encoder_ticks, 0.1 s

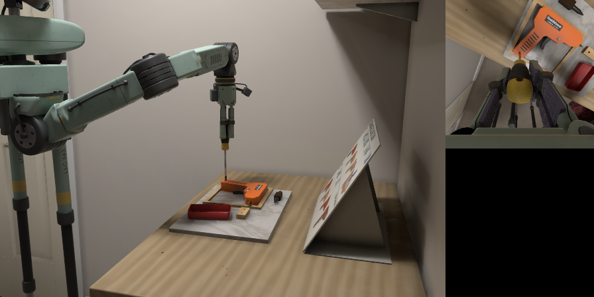R joints -16 114 -86 83 -67 96 54, 496 480 206, 0 1 -100, 73 -68 0, 30. Torso joints 608. Camera 1294 -687 449, -56 80 -21, 82 57 0
1869,3346,1071,2991,1290,3143,2661,30,608

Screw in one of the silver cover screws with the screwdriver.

1869,3343,1074,2992,1286,3145,2629,0,608
